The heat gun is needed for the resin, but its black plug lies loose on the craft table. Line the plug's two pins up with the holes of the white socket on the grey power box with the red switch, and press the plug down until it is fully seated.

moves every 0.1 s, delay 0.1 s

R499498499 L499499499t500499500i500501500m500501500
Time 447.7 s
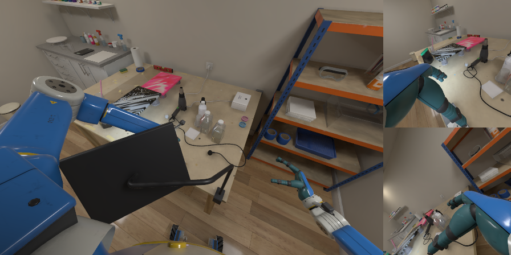C548 R591645317418509556556499583096t515488623i521606624m504606625e616598202 L469649371531589533577497436096t515512623i521394624m504394625e411556323

L491495501499499499500t500489501i500512501m500512500
L478488505496496497500i500513501
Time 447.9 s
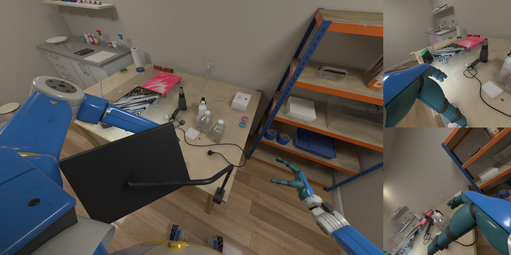C548 R591645317417509556556499583096t515488623i521606624m504606625e616598202 L468649372531589533577497437096t515509624i521398625m504397625e410555323

L464481509493494495500t500485501i500513501m500512500
L455477511492493493500t500487500i500512500m500512500
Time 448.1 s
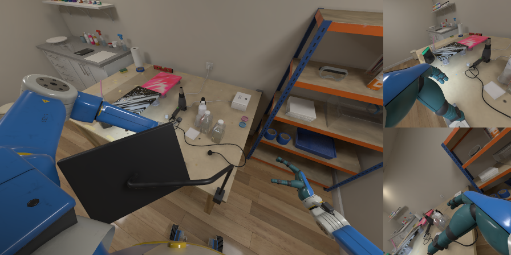C548 R591645317417509556556499583096t515488623i521606624m504606625e616598202 L462645373532590530580492440079t515501624i521408626m504406625e405551320

L449475511491492492500t500498500i500501500m500501500
L447473512490491492500t500485500i500510500m500506500
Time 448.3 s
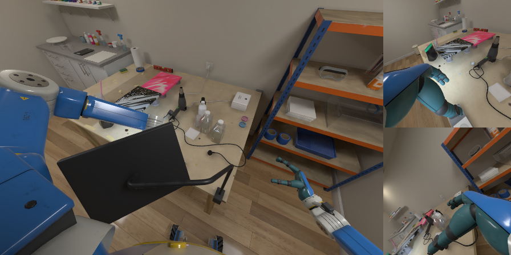C548 R591645317417509556556499583096t515488623i521606624m504606625e616598202 L453641376535590527582484445067t515494624i521413626m504411625e398546316

L447472513490491492500t500496500i500503500m500505500
L448472514490491493500m500505500
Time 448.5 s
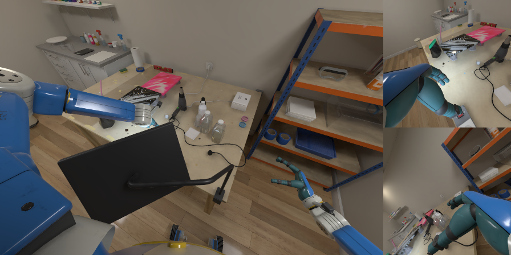C548 R591645317417509556556499583096t515488623i521606624m504606625e616598202 L444636378538589523584476452058t515488625i521417626m504413625e393542311

L447473514490491493500t500496500i500503500e483480480
L449474513490491493500t500501500i500500499m500502500
